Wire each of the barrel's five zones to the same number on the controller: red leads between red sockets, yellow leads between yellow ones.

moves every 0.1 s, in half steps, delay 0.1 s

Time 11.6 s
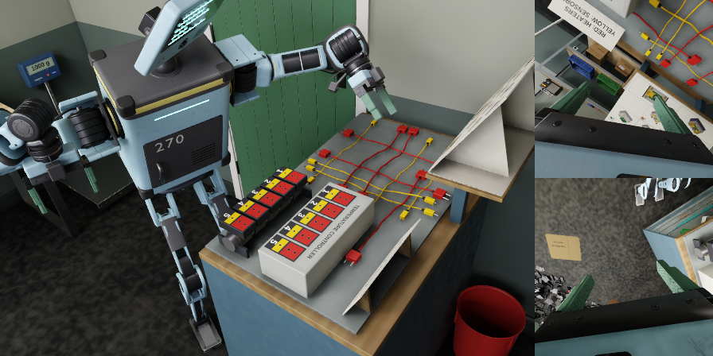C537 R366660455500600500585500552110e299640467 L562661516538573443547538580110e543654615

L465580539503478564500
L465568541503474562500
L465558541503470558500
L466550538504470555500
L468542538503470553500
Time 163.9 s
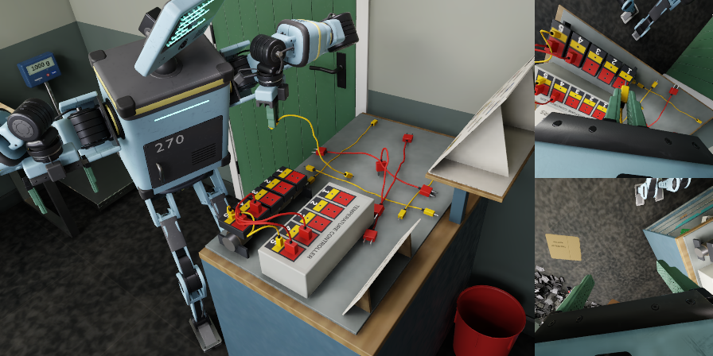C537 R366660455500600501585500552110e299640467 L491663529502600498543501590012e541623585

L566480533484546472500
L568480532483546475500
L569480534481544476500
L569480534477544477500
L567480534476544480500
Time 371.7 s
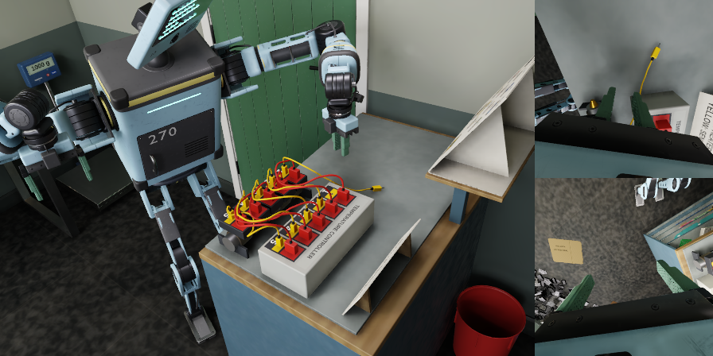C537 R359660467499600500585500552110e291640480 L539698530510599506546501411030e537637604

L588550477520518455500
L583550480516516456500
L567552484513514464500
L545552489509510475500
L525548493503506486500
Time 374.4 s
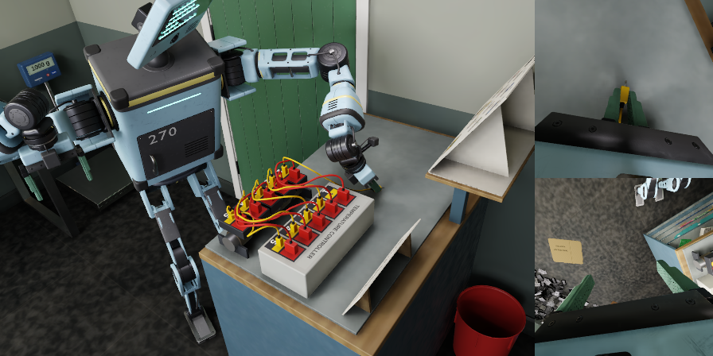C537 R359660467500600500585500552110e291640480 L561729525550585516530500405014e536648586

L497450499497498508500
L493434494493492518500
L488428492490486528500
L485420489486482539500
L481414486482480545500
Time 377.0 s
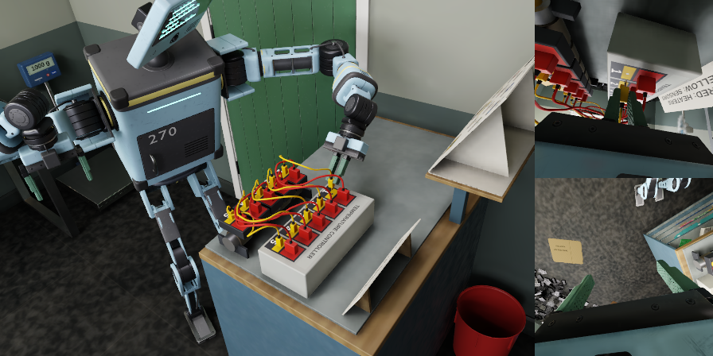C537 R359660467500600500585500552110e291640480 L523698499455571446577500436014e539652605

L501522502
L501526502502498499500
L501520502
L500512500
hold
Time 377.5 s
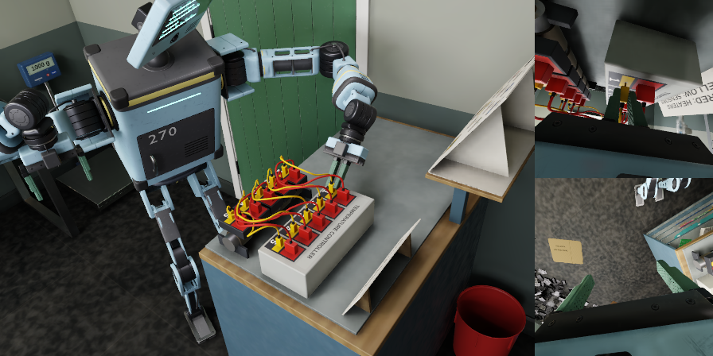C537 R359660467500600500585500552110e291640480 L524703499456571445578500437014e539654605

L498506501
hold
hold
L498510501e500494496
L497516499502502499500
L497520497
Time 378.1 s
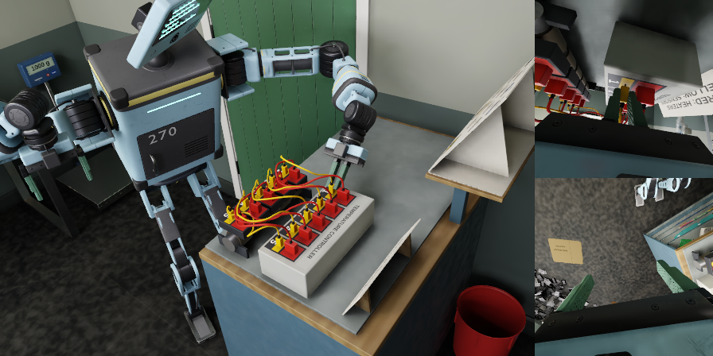C537 R358660467500600500585500552110e291640480 L524704499456571446577499437014e539653605

L496526495
L493530494504500498500
L493528494
L493530494
hold
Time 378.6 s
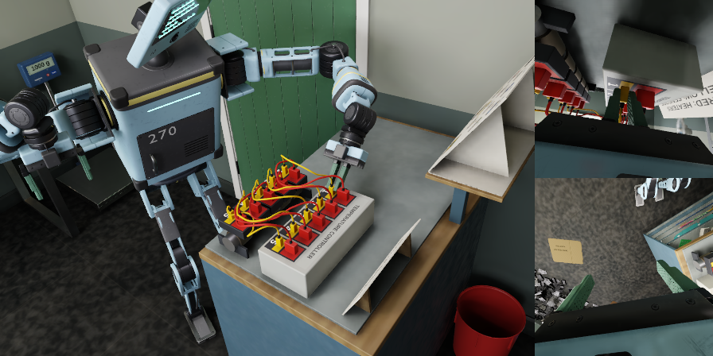C537 R358660468500600500585500553110e291640480 L524705499456571445578499437014e539654604

hold
L497514497
L498502501502500499500
L498498501500500500500
hold
hold
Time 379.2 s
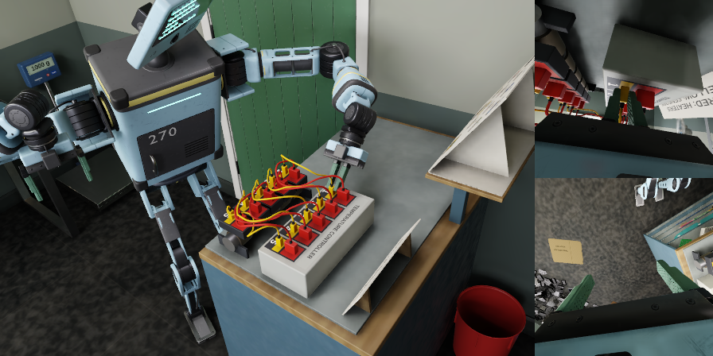C537 R359660467499600501585500552110e291640480 L524705499456572446578500437014e539654605

hold
hold
L500498500500502500510
L500498500500502500507
hold
hold
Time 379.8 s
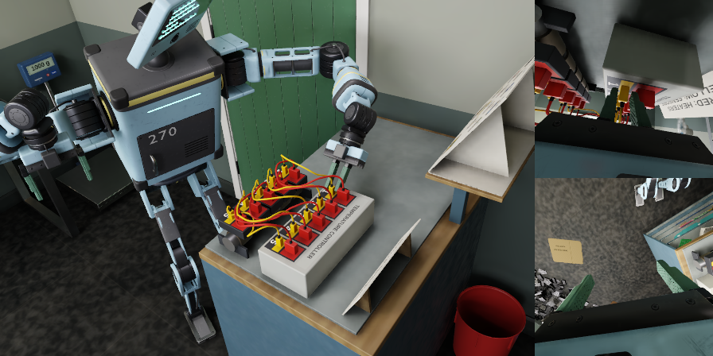C537 R358659467500600500585500552110e291640480 L523705499456572446577499436021e539654605

L505494507
L514480518
L520464526
L523454527
L523442527
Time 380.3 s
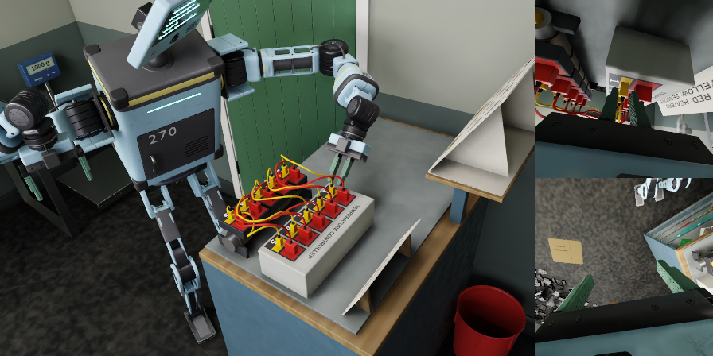C537 R359660467500600500585500552110e291640480 L527699503456572446577499436021e539652609

L523428527e499476522
L527416532500500500540e498474525
L533412542500500500540e497478528
L542416552500500500540e495482533
L549428557501500502540e495486528
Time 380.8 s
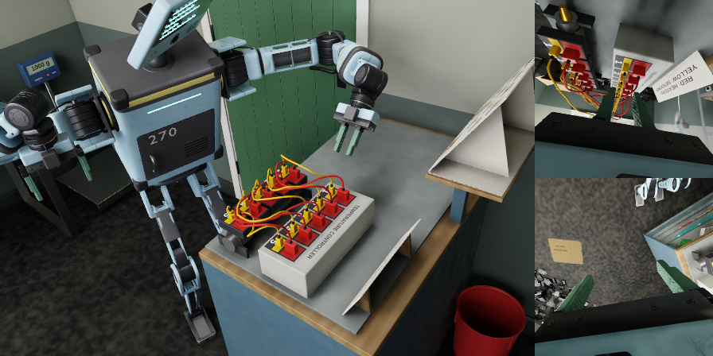C537 R358660467500600500585500552110e291640480 L533680512456572446577499436036e538647616

L549440559501500502529e495490528
L544454553
L534464540
L523474527
L513488516
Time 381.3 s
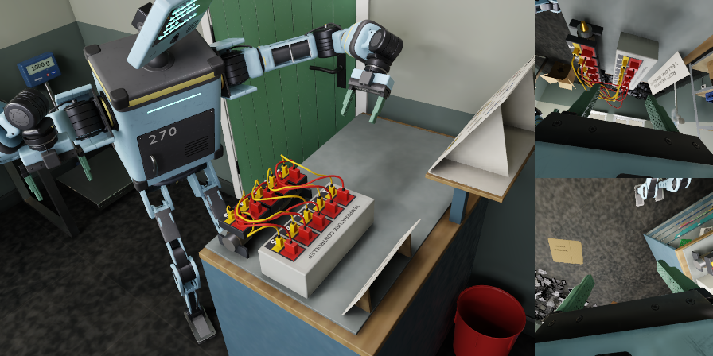C537 R359660467500600500585500552110e291640480 L546663527456571446577500437080e537645623

hold
hold
hold
L500500500
hold
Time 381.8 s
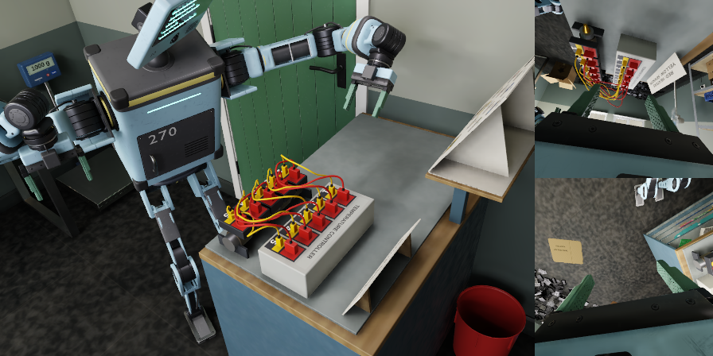C537 R359660467500600500585500552110e291640480 L547662528456571446577500437080e537645623

hold
hold
hold
hold
hold
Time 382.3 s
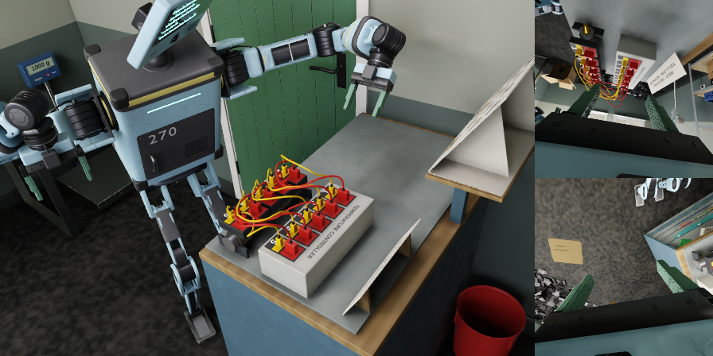C537 R359660467500600500585500552110e291640480 L547662528456571446577500437080e537645623

done
